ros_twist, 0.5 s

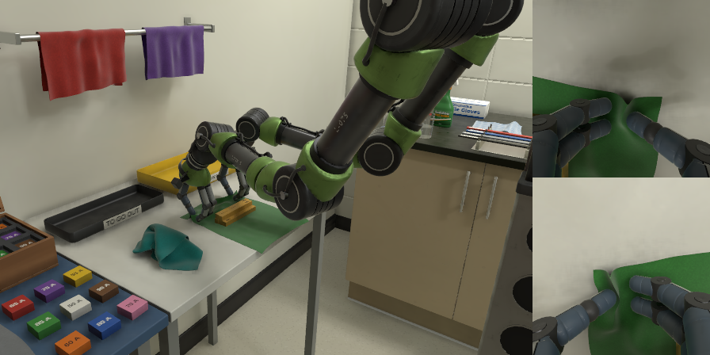R 660 -129 16, 0 0 -100, -100 5 0, 13, tips 0 -14 140, 12 16 143, -12 16 143. L 660 33 15, 0 0 -100, 100 1 0, 14, tips 0 14 140, 12 -18 144, -12 -17 143. Base. Camera -88 822 549, 52 -77 -37, -83 -56 2

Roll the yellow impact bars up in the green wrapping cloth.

right_twist: {linear: {x: -0.007, y: 0.000, z: 0.000}, angular: {x: 0.00, y: 0.00, z: 0.00}}
right_gripper: {position: 0.031}
right_thumb: {thumb_x: 0.000, thumb_y: -0.031, thumb_z: 0.012}
right_index: {index_x: 0.000, index_y: 0.022, index_z: 0.008}
right_middle: {middle_x: 0.000, middle_y: 0.022, middle_z: 0.009}
left_twist: {linear: {x: -0.007, y: 0.000, z: 0.000}, angular: {x: 0.00, y: 0.00, z: 0.00}}
left_gripper: {position: 0.024}
left_thumb: {thumb_x: 0.000, thumb_y: 0.024, thumb_z: 0.010}
left_index: {index_x: 0.000, index_y: -0.017, index_z: 0.007}
left_middle: {middle_x: 0.000, middle_y: -0.017, middle_z: 0.007}
cmd_vel: {linear: {x: 0.000, y: 0.000}, angular: {z: 0.000}}
